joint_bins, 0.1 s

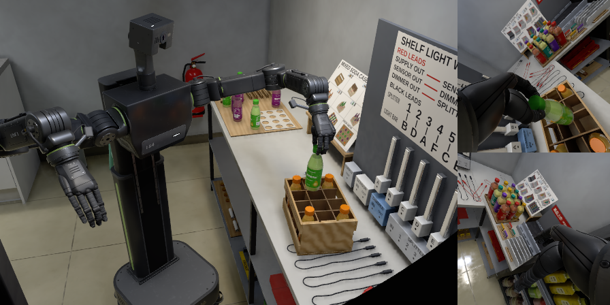R joints 154 72 -128 89 98 -78 14, 500 -445 1251, 0 1 -100, 100 -1 0, 81, tips 13 -10 103, 18 89 104, 3 90 105, -11 90 102, -24 88 86. L joints 106 57 -91 85 98 -65 -2, 600 280 1141, 0 0 -100, -86 50 0, 23, tips 13 -20 105, 20 -56 106, 5 -55 106, -8 -36 47, -18 -35 43. Torso joints 743. Base. Camera 1203 -681 1806, -62 58 -52, 69 73 -1

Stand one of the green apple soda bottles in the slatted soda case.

128 128 128 128 128 128 128 255 128 128 128 128 128 128 128 128 128 128 128 128 128 128 128 128 128 128 128 128 128 128 28 128 128 128 128 128 128 128 128 128 128 128 128 128 128 128 128 131 122 123
